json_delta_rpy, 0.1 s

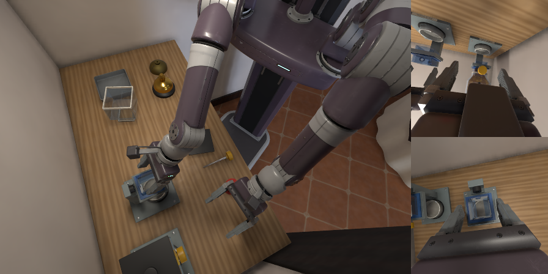R 659 -46 171, 49 -25 -83, -44 -90 1, 74. L 607 181 158, 73 -25 -64, 33 94 0, 94. Base. Camera 703 151 757, -39 -23 -89, -62 78 7

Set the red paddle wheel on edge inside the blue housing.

{"right": {"position": {"x": -19.2, "y": -4.6, "z": 3.1}, "rotation": {"roll": 0.4, "pitch": 0.7, "yaw": 0.0}}, "left": {"position": {"x": -19.7, "y": 7.9, "z": -0.2}, "rotation": {"roll": 0.8, "pitch": 1.2, "yaw": -4.2}, "grip": 0.57}}
